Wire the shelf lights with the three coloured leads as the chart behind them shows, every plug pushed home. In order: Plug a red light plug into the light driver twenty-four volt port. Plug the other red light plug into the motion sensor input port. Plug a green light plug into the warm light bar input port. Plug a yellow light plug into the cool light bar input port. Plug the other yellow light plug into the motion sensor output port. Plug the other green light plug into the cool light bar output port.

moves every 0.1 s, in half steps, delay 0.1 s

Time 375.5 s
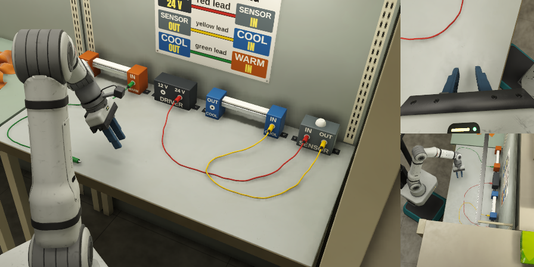C537 R448711510542590491484497401032e434604441

R387502495503528501500
R390500496504528502500
R397500496504524502500
R420500497501518502500
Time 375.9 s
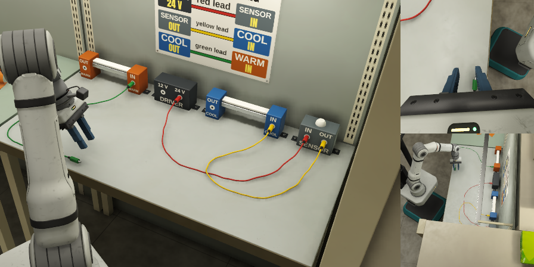C537 R425711508540590485466500406032e426606444

R447502498501512502500
R476502500
hold
hold
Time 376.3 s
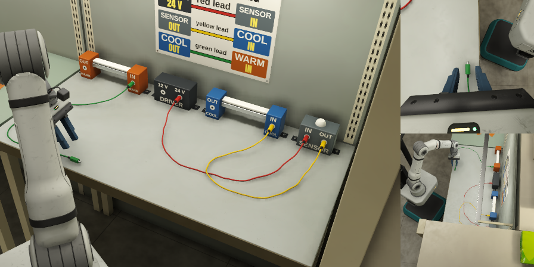C537 R418711508539591484461500408032e423607445

hold
R500512500500502500500
R500526500500506500500
R501544502500508500500
R501554502500508500500
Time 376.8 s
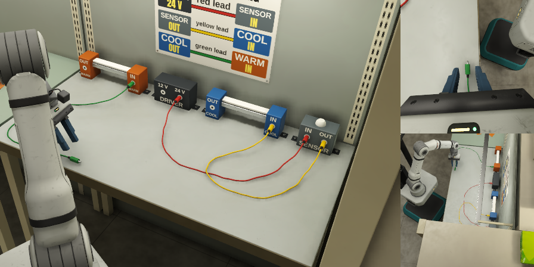C537 R418715508538591483458500409032e422609448

R501552502
R500542500500502500500
R502528499
R502516499
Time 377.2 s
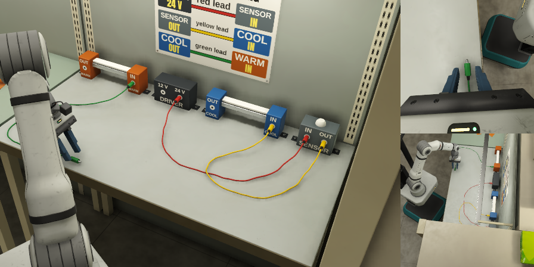C537 R418725508538591481456500410032e421612453

R500508500
hold
hold
R500498500500500500468
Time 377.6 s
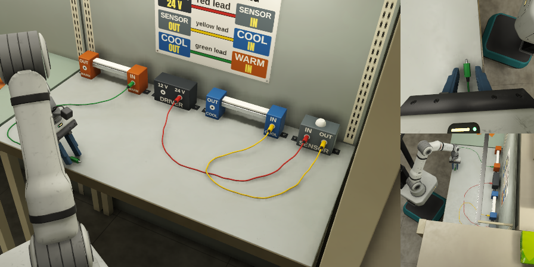C537 R419726508538591481456500410032e421612453

hold
hold
hold
hold
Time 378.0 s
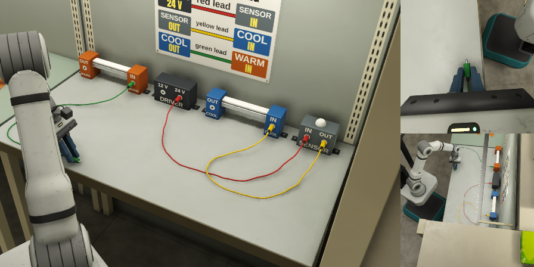C537 R419726508538591481456500410013e421612453

hold
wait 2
R500488500
R503476501
R516462509500492500500
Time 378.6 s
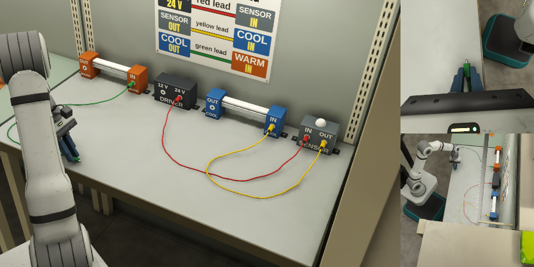C537 R419724508538591482456500410012e421611452

R536456517500482500500
R565462530500468500500
R587472542499456498500
R600478550499448498500
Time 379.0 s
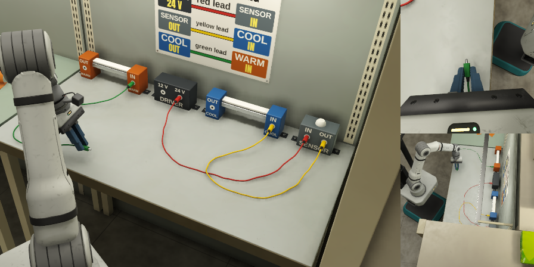C537 R431716514541591490475500403012e427608448

R602480553500444500500
R604482552500444500500
R604484552499444498500
R603486550501444497500
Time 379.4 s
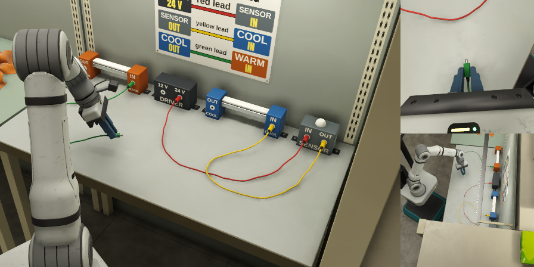C537 R452713525541591506515499401012e435606446

R603490550502446499500
R603496550500446500500
R602502553500448500500
R602504553500448500500
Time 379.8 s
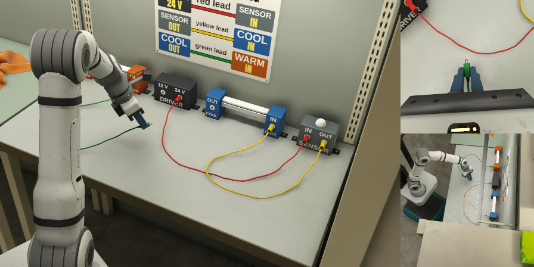C537 R474712536536591521551500414012e444607447

R603504550502450499500
R603504550502450499500
R600506550500452500500
R596510548500458500500
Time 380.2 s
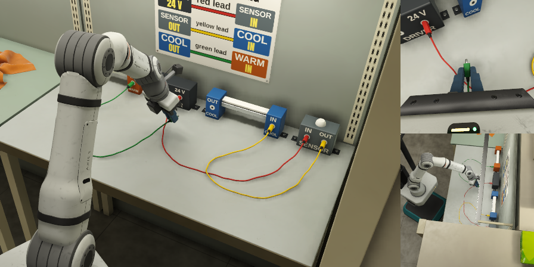C537 R495713546526591532578500438012e455611452

R588512543502466499500
R578514539502476499500
R564514533500484500500
R549512525500490500500
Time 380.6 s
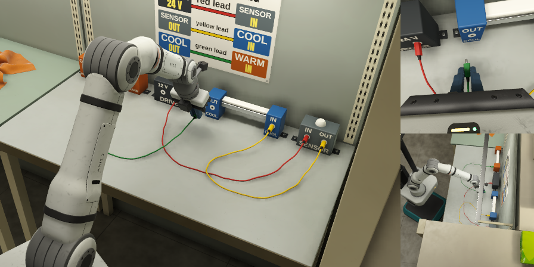C537 R511715555519591537588500453012e466618459

R530508516
R515504507502498499500
hold
hold
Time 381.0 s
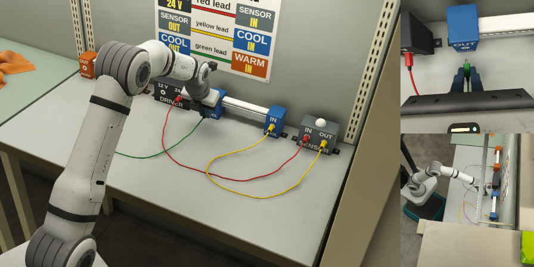C537 R516717557519590538590500456012e468620461

hold
R501498504
R504498509
R507498517
R509498520
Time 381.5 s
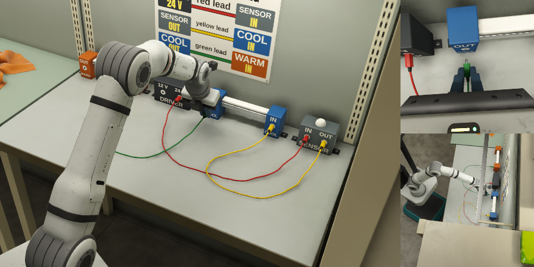C537 R516717558519591538590500456012e469622462

R510498522
R511498519
R510498518
R507498517
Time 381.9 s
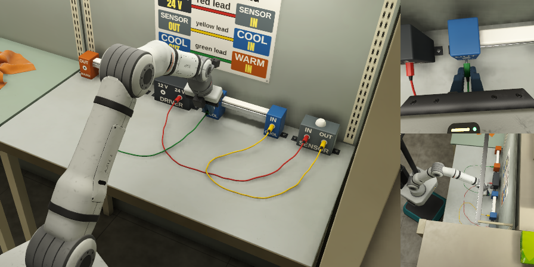C537 R518716562518591538590500456012e470624465

R508498519
R508498519
hold
hold
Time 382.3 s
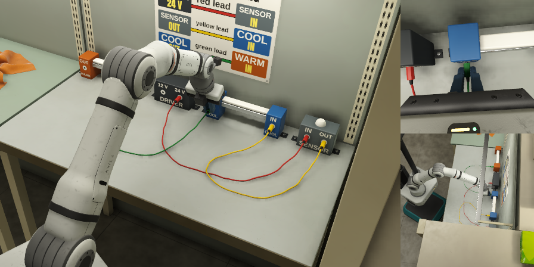C537 R519716564518591537590500455012e471626466

R504498509
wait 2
R502498503
R499498498
R498498497
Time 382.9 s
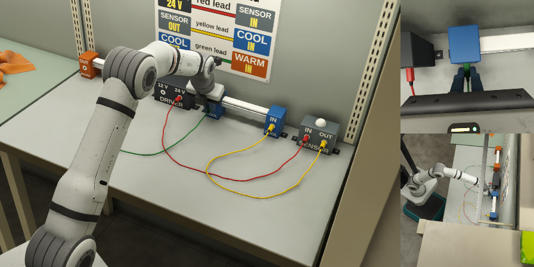C537 R519716564518591537590500456012e471626466

hold
hold
R498498497498500501520
hold
hold
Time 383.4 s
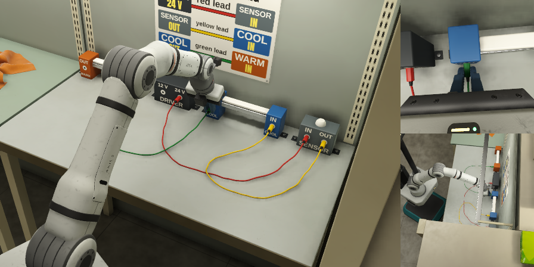C537 R519716564519591538590500456012e471625466

hold
hold
hold
hold
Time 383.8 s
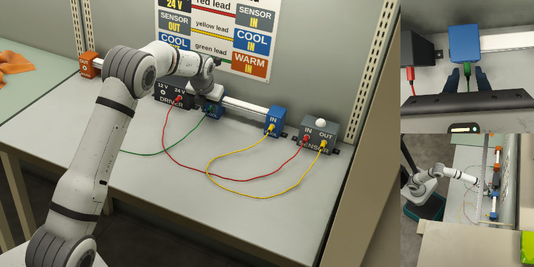C537 R519716564518591538590500456032e471625465

hold
R498488497
R496476491
R490458478
R482446464
R471442440
